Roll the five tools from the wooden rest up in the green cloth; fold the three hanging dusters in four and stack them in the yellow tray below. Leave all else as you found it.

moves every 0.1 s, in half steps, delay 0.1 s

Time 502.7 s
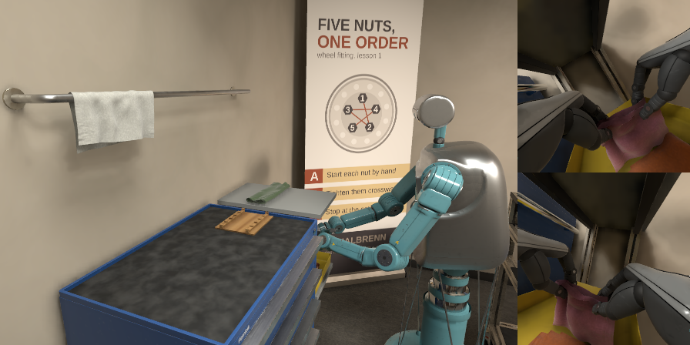C514 R544683623442570459419455537000t515538625i521552626m505552626e660639640 L536683606470586542580546463000t514457622i522446625m504447624e615644519

R520516491498500495500 L518516492498500495500
R518516492498500495500 L520516491498500495500
R518516492 L518516492498500495500
R518516492498500496500 L518516492498500495500
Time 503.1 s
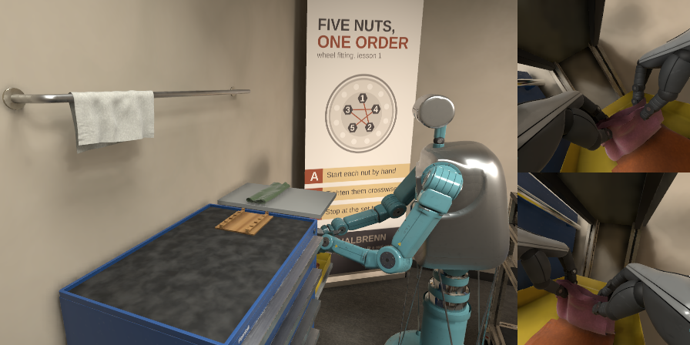C514 R548686621444572458418458538000t515538625i521552626m505552626e663641639 L540686604474588541582542462000t514457622i522446625m504447624e617645517

R518514492498500495500 L518516492498500496500
R520516491498500495500 L518516492498500496500
R520516491496500495500 L518516492498500495500
R518516492498500495500 L518516492498500495500
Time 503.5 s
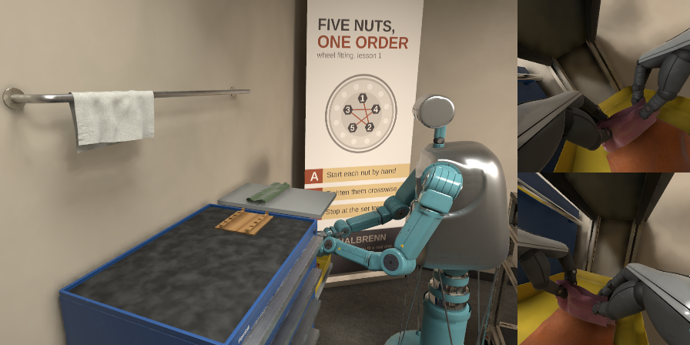C514 R553690619447573457416462539000t515538625i521552626m505552626e667642639 L544690602477589539584539461000t514457622i522446625m504447624e619646516

R518516492498500495500 L518516492498500495500
R517514490498500495500 L517514490498500495500
R518512492498500495500 L517512490498500495500
R518512492498500495500 L518512492498500495500
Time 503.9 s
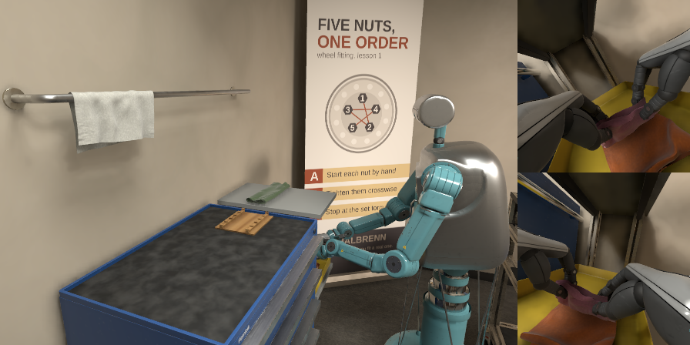C514 R557693617450574456415466540000t515538625i521552626m505552626e670644638 L548693600480591538585535461000t514457622i522446625m504447624e621647514

R518510492498500495500 L519510494498500495500
R518508492498500495500 L518508492497500493500
R516506493498500495500 L516506493
R513504494498500495500 L513506494498500496500
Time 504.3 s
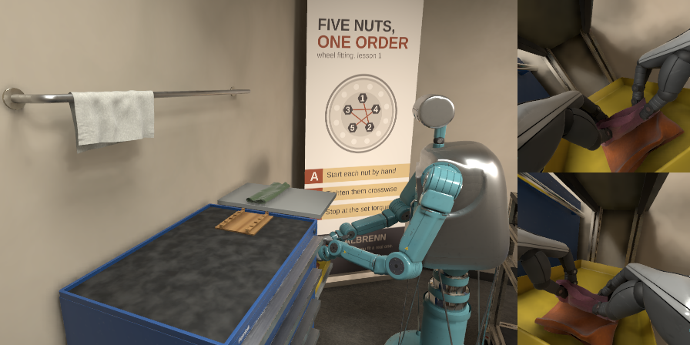C514 R561695616453575454414470541000t515538625i521552626m505552626e673645638 L552695598484592536587530460000t514457622i522446625m504447624e622647512

R509504496 L509504496498500496500
R505504498499500498500 L505502498
hold
hold
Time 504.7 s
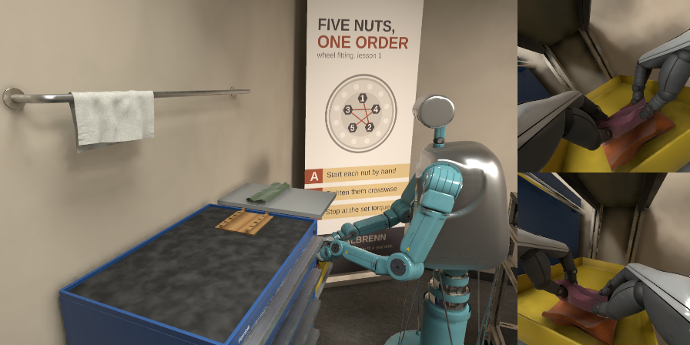C514 R562696615454576454413472541000t515538625i521552626m505552626e674645637 L554696597486593535587528460000t514457622i522446625m504447624e623647511

hold
Rt503528488i498482492m500491495 Lt504482492i498514493m501505497
Rt501512494i500498498m499502497 L500500500499500498500t502496498i499503498m500496500
R500498500499500498500t500493498i500511499m499513499 Lt501513501i499489500m500487501
R502498499t499486499i499515500m500512499 L502498499t501519502i499485500m500487501
Rt500483500i499517499m500515500 L501498497499500498500t501521502i499484500m500487501
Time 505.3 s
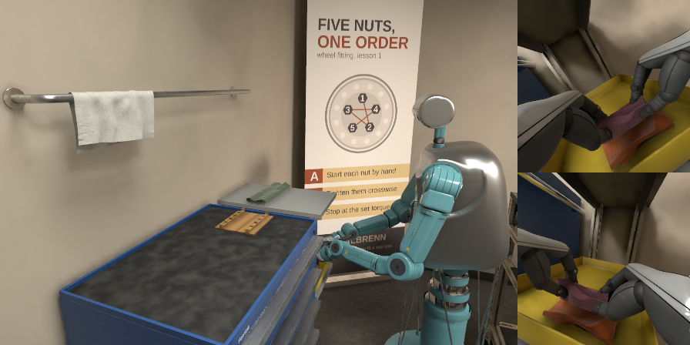C514 R562695615455576453413473541005t515538623i522557625m504559625e674645638 L554696597487593535587528460006t515461622i522442625m504439624e623647511

R503500501499500498500t500489501i499510500m500508501 Lt500511502i500492501m500494501
R500498500t500497501i500504500 L500498500498502496500
R500498500499498498500 Lt500499500
R500498500499498498500t500501500i500499500 L502498499499500498500t500499500i500501500
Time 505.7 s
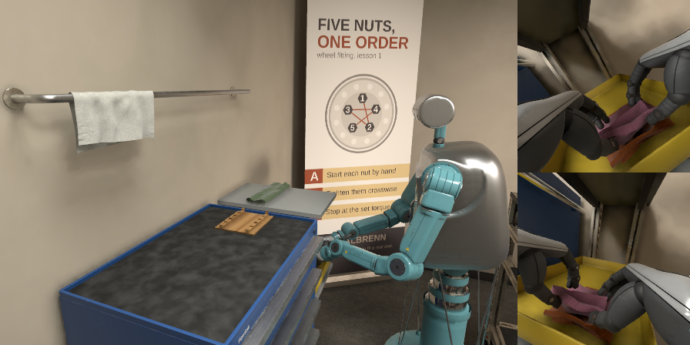C514 R563695615456576453412474541032t515524625i521570625m504570626e674645639 L554695597489593534587526459032t515477625i521430626m504431625e621647511

R502498499498500496500 L502498499498500496500
R503496497496500495500 L504496498498500495500
R505496498498500495500 L504496498498500495500
R506496499497500493500 L505496498497500493500
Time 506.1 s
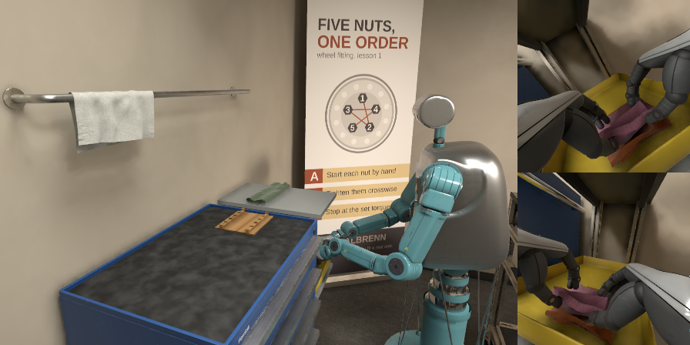C514 R563695614458577451412477541030t515524624i521569625m504570626e674645640 L555695597491594533588523459031t515476625i521431626m504431625e621647510

R507494497496500491500 L507494497496500491500
R507488497495500489500e498494516 L507488497495500489500
R505484498496500491500 L505482498496500491500
R504476498497500493500 L504476498497500493500
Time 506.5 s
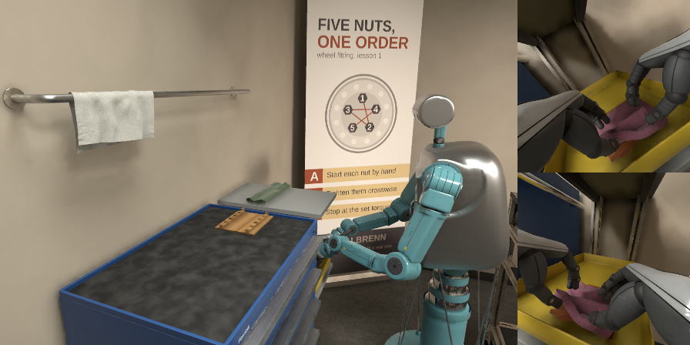C514 R565693614463578449410485542030t515524624i521569625m504570626e674644642 L557693596498595530590515458031t515476625i521431626m504431625e619646510

R502470499498500495500 L502470499498500495500
R500466500498500496500 L499466498498500496500e481494493
R499464503500500496500 L497466497497500497500
R500464509505500496500 L493466494
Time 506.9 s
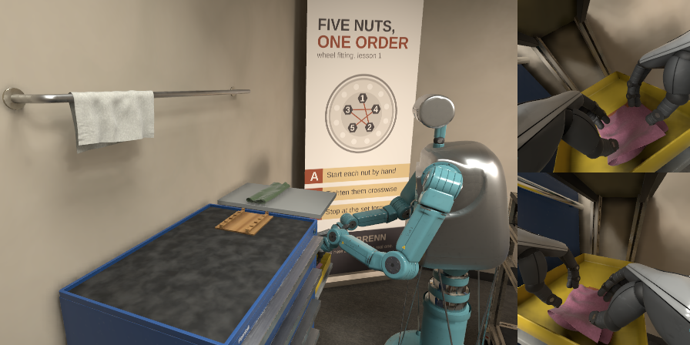C514 R566687613466578448410489542030t515524624i521569625m504570626e675644644 L557687596501596528590512458031t515476625i521431626m504431625e616645509

R500466515510500493500 L489466490496500500500
R501470522517502490500 L484472483492500501500
R502472528522504490500 L479474479490500502500
R503476527522502490500 L479478479491498504500
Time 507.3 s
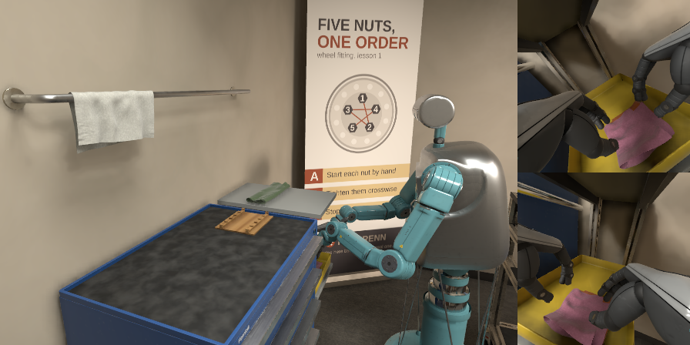C514 R566680618470585456410490542030t515524624i521569625m504570626e673643646 L554680593500597524590510458031t515476625i521431626m504431625e612643507

R503480525520502491500 L483482481493498503500
R501486517515502493500 L487488486495500502500
R500492511509500496500 L489490490496500502500
R500496504
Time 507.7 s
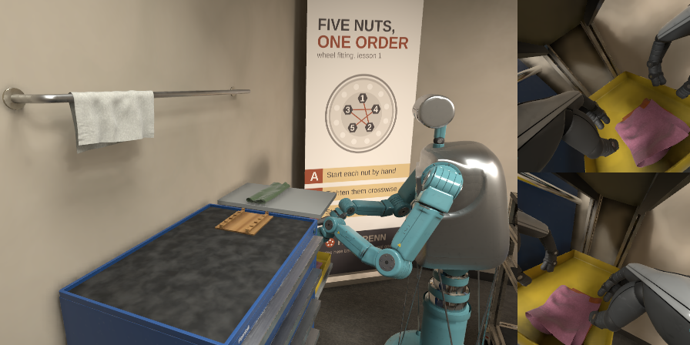C514 R566676623474591468410490542030t515524624i521569625m504570626e671641647 L551677589498598519590510458031t515476625i521431626m504431625e610642506

hold
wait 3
L503500501
hold
hold
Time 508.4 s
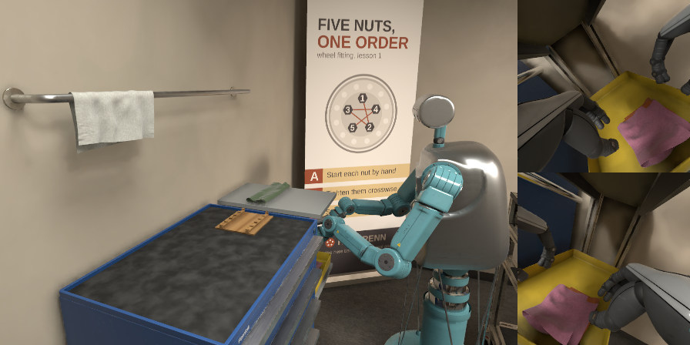C514 R566676623475592468410490542030t515524624i521569625m504570626e671641648 L551676589498598519590510458031t515476625i521431626m504431625e610642506

hold
R497502499t500494500i500505500m500505500 L498502501t500505500i500495500m500495500
R496504495498500501500t500489500i500511500m500511500 L499504503502500499500t500510500i500490500m500490500
R492508493495500502500t500488500i500512500m500512500 L497508503505500498500t500515500i500485500m500485500
R489512490493500503500 L495512504506502495500t500513500i500487500m500487500
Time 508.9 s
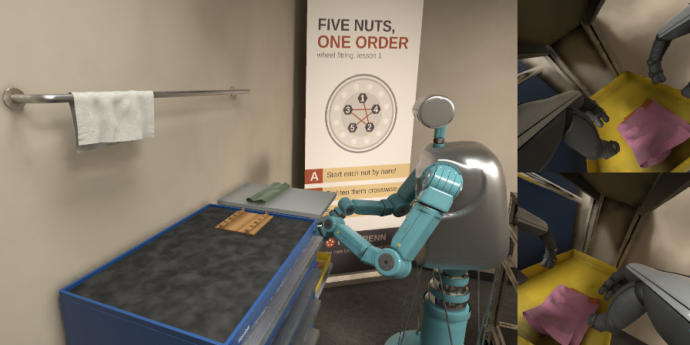C514 R566677622474591467410490542048t515516625i521578625m504579626e671641647 L550677589499598520590510458048t515484625i521422626m504422626e610642507

R483514488491500504500 L494516505508502494500
R481518487491500504500 L493516508511500495500
R481518487489500505500 L495518509510500493500
R482518484490498507500 L495518509510502493500
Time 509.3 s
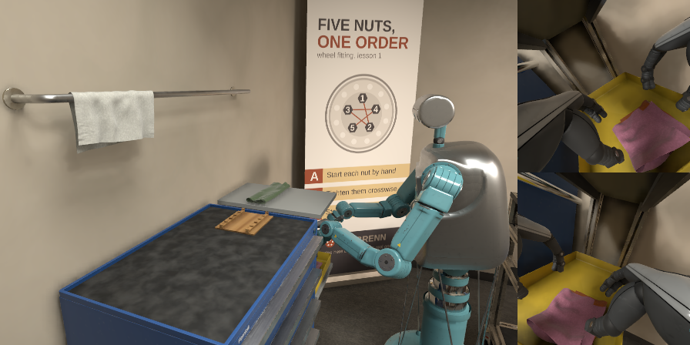C514 R562680619472587460410490542055t515512624i521582625m504582626e669641644 L549680591503596527590509458064t515493625i521414626m504414626e610642507

R482518484490498507500 L493518508510502493500
R482518484489500505500 L494518507511500495500
R480518485491500504500 L495518509511500495500
R481518487492500506500 L495518509510500493500
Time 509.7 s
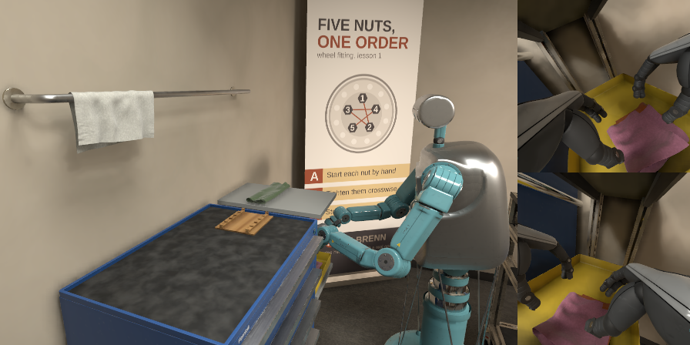C514 R558684616469583454410490542055t515512624i521582625m504582626e666641642 L548684593508594534590508458064t515493625i521414626m504414626e610642507

R483518486492498506500 L493518508510502493500
R485520487491498504500 L494518507509502496500
R489520490493500503500 L497520503507500497500
R492520493 L499520503
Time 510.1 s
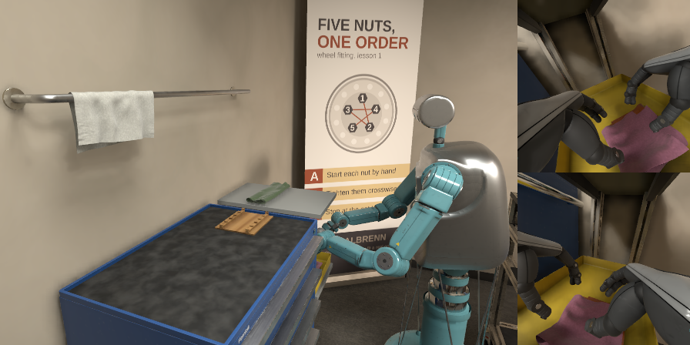C514 R554688613466579449410489542055t515512624i521582625m504582626e663640640 L547688595512591540590507457064t515493625i521414626m504414626e609641508

R496522495498500501500 L499522503
R498522496 L501522502
R498524496 L501524502
R498524496 L501524502
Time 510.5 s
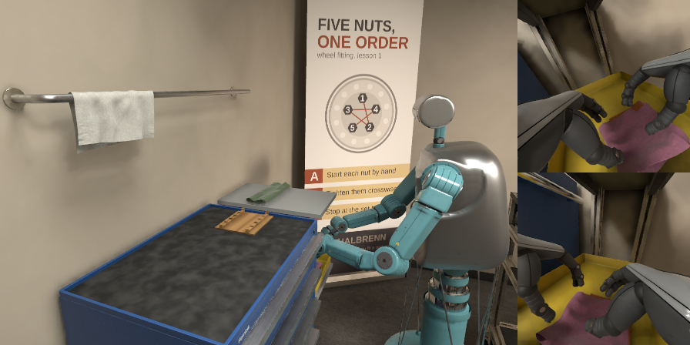C514 R554693612466578448410489542055t515512624i521582625m504582626e661640638 L547693595512591540590507458064t515493625i521414626m504414626e609642510

R499522498 L501522502
R499522498 L500522500
R499520498 L500520500
R499516498 L500518500
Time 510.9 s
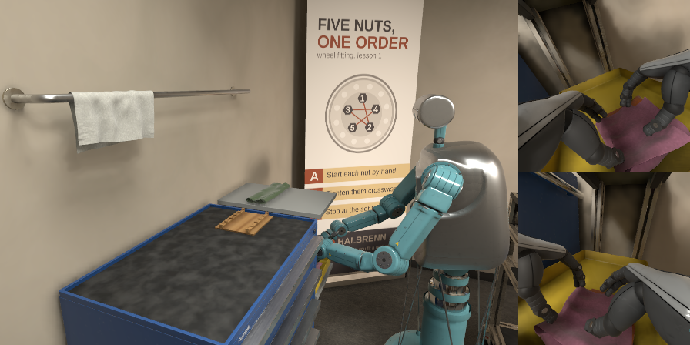C514 R553697611466578448410489542055t515512624i521582625m504582626e659639637 L547698595512591540590507458064t515493625i521414626m504414626e610642511

R499512498 L501512502
R499510498 L501506502
L500504500
hold
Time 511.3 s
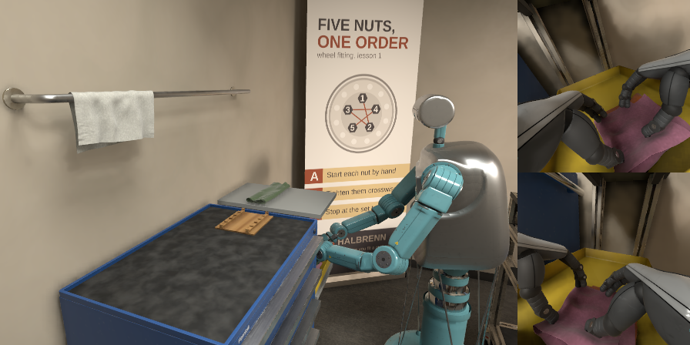C514 R553699611466578448410489542055t515512624i521582625m504582626e658638636 L548699596512591540590507458064t515493625i521414626m504414626e610642512

hold
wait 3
L501502502
L501504502
R500502500
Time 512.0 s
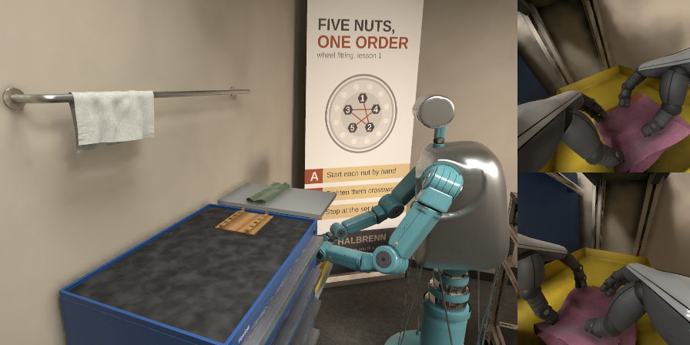C514 R553699611466578448410489542055t515512624i521582625m504582626e658638636 L548700596512591540590507458064t515493625i521414626m504414626e610642512

L500502500
L501502502
L501504502
hold
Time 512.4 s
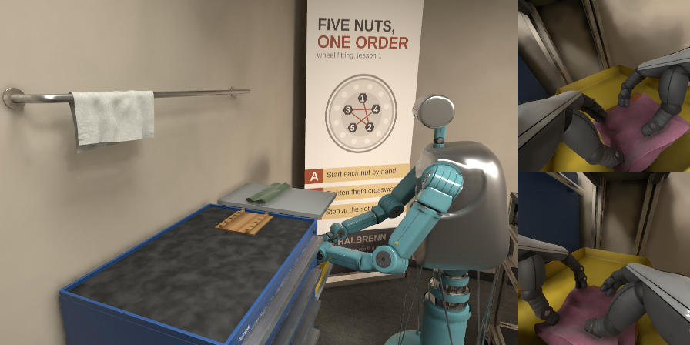C514 R553700611466578448410489542055t515512624i521582625m504582626e658638636 L548700596512591540590507458064t515493625i521414626m504414626e610642513

R499500498 L501504502
L501504502
hold
L500502500
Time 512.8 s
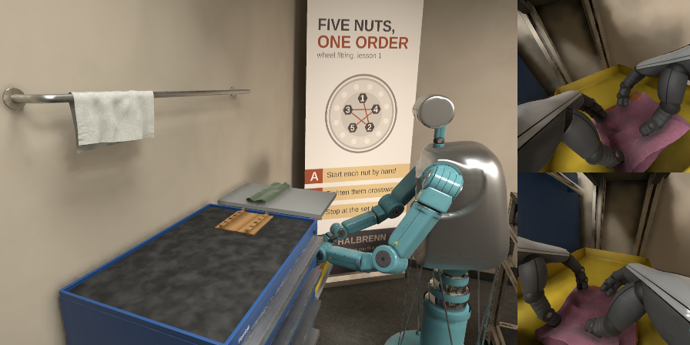C514 R553700611466578448410489542055t515512624i521582625m504582626e657638636 L548701596512591540590507458064t515493625i521414626m504414626e610642513

L501504502
hold
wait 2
R500502500 L500502500
R500504500 Lt500501500
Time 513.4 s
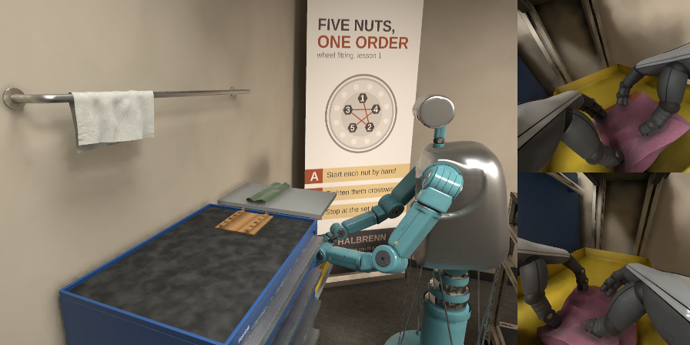C514 R553700611466578448410489542055t515512624i521582625m504582626e657638636 L548701597512591540590507458064t515493625i521414626m504414626e610642513

R500506500
R501508502 L500502500
R501506502 Lt501501500
R502504504 Lt500500499
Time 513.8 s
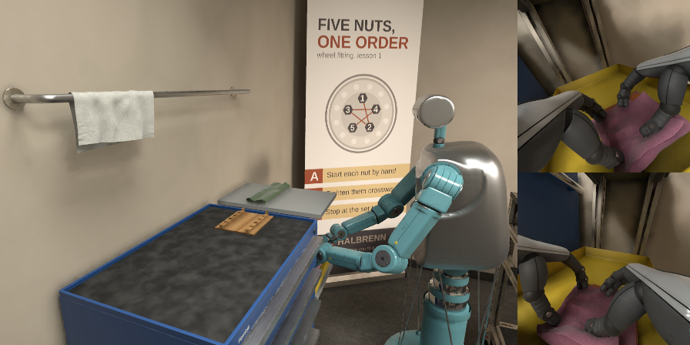C514 R553701611466578448410489542055t515512624i521582625m504582626e657638636 L548702596512591540590507458065t515493625i521414626m504414626e610642513

R503504507
R504502509
R507502510
R507502510
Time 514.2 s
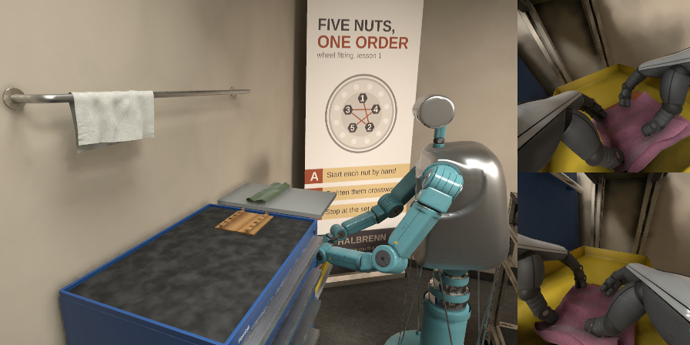C514 R554701612466578448410489542055t516512624i521582625m504582626e658638637 L548702596512591540590507458065t516493624i521414626m504414626e610642513

R504500509
R504500509t499500500
R505500511
R507502510 Lt499500501
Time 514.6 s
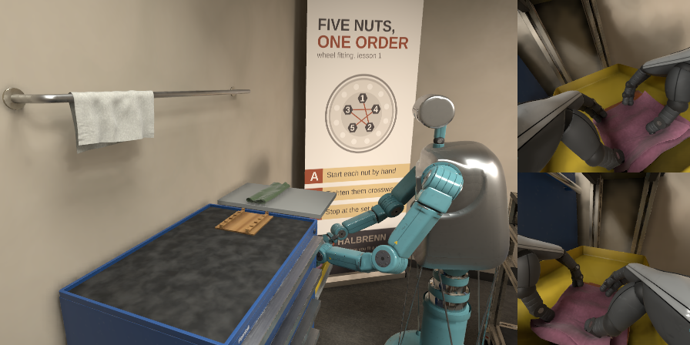C514 R555701614466578448410489542056t516512624i521582625m504582626e659638639 L548702596512591540590507458065t516493624i521414626m504414626e610642513

R503500507t498500500
R502500504
Rm500499499 L500502500
hold
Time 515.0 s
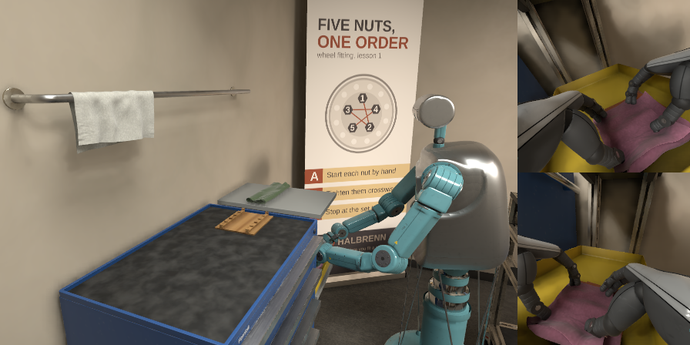C514 R556701615466578448410489542055t515512625i521582625m504582626e659638640 L548702596512591540590507458065t516493625i521414626m504414626e610642513

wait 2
R501496502 L500498500
R501492502 L500492500
R501484502 L500484500
R500476500t501500500 L499476498
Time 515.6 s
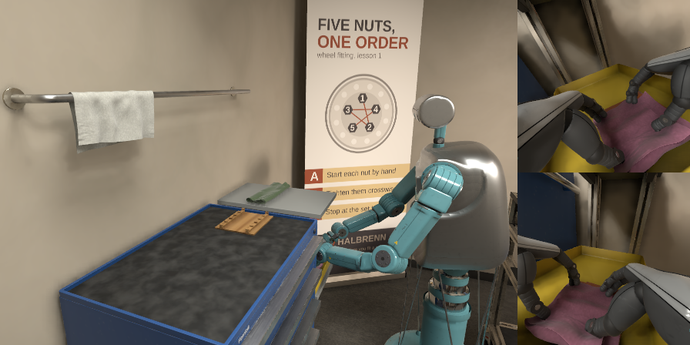C514 R556700616466579448410489542055t514512624i521582625m504581625e660639640 L548701597512591540590507457065t515493625i521414626m504414626e610642513

R503472503 L498468496t500498500i500501500m500501500
R504466505502500499500t501503500i500497500m500498501 L500464496t501493500i500504500m500503500
R507462506506500499500t500505500i500495500m500496501 L502460495495500502500t500500499i500501500m500502500
R512460508510502498500t500505500i500495500m500495500 L503460492492500506500t500496500i500505500m500507500
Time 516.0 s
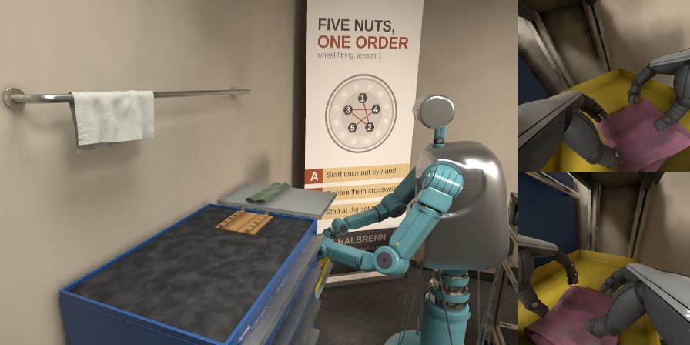C514 R556694617466579449410489542053t515513625i521581625m504581625e664640642 L548694596512591540590507458060t515490625i521416626m504415626e610642510

R520460511514502498500t500505500i500495500m500495500 L505458487488498508500t500492500i500510500m500512500
R525458513518502496500t500504500i500495500m500494500 L507458481484498509500t500488500i500511500
R527456516520502495500t500504500m500496500 L507456481483498510500i500505500m500506500
R525456517520502495500i500498500m500499500 L507456481483498510500t500497500i500504500m500502500
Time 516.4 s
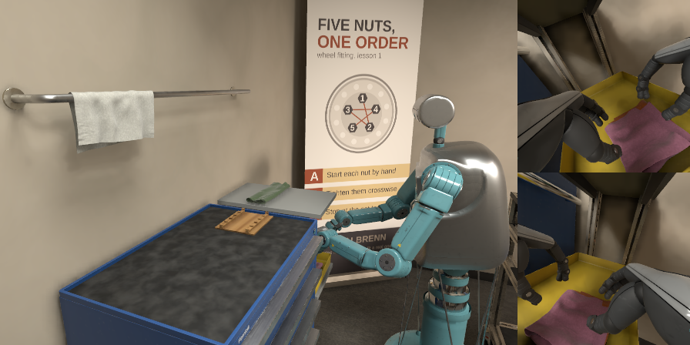C514 R561685619467585459410486542041t515519625i521574625m504574626e671643643 L549685592505595531590509458041t515482625i521425626m504426626e611643508

R524462513518502496500t501509498i500494499m500497499 L506462484484498509500t500499499i500504499m500502499
R520466511516502497500t500501500i500499500m500499500 L505468487486500508500t501491498i499510498m500505499
R515476509512502497500 L504478489490500507500t500499500i500502500m500501500
R509486505508502499500 L504486494i500498500m500499500
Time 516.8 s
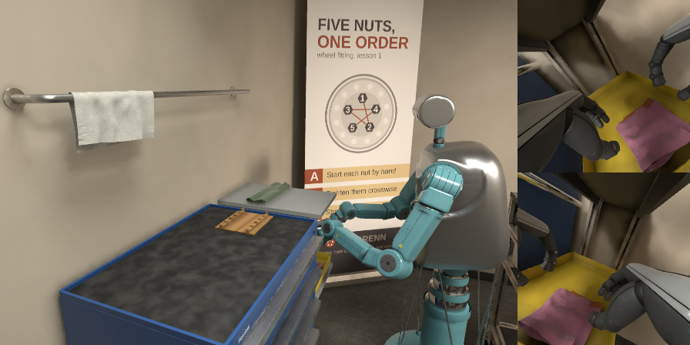C514 R566677623469590471411483542033t516524624i521570625m504572625e674644644 L550677589498598521590510458030t516476623i521432625m504430625e611642507

R505494502 L503494497496500502500
hold
hold
hold
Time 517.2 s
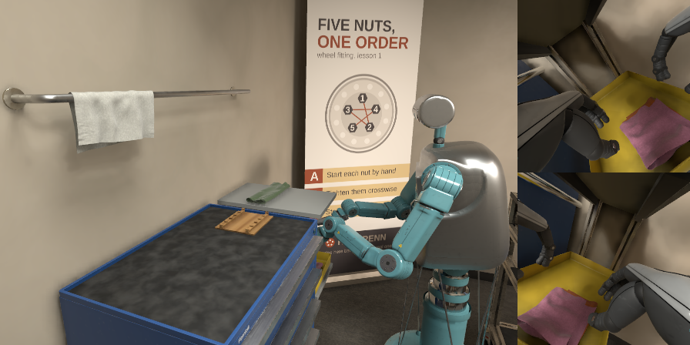C514 R567676623469591473411482542036t515521625i521572625m504572625e674644644 L550676588497598519590511458036t515478624i521428625m504428625e611642506

hold
R504498498502500499500 L504498498
R510496498504500498500 L508496494
R521492493506500499500 L517494488498500501500
R529490491509500500500 L526490484496500502500
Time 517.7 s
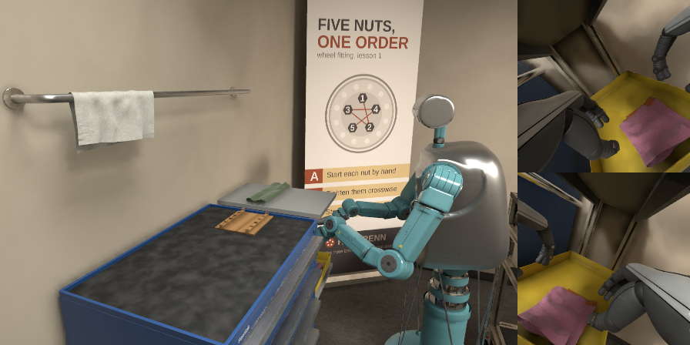C514 R569675623470592476411482542036t515521625i521572625m504572625e676644644 L552675586497598518590511458036t515478624i521428625m504428625e612643505

R539486489513500499500e526506504 L535486480495502502500
R546482486516500497500 L542484477495502502500
R554482484518500496500 L547482472494502505500
R558480483519500498500 L550482469493502503500e519500465
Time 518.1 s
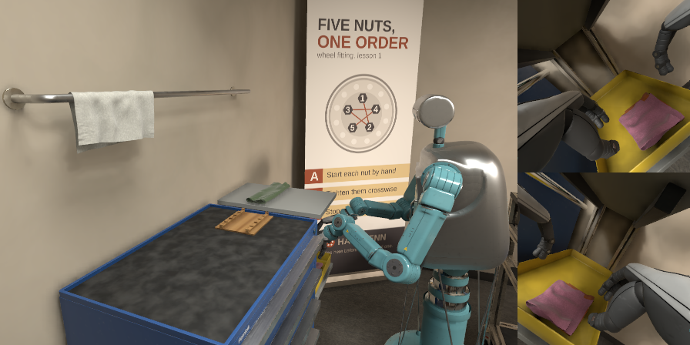C514 R579672620471595486411478539036t515521625i521572625m504572625e682646643 L560672581494599515589512456036t515478624i521428625m504428625e616644500

R559480484517500499500 L550480469493502503500e516498467
R558480487516500497500 L549480471495502502500
R558480487515500495500 L547480472494502501500
R559480489516502497500 L547480472494504501500
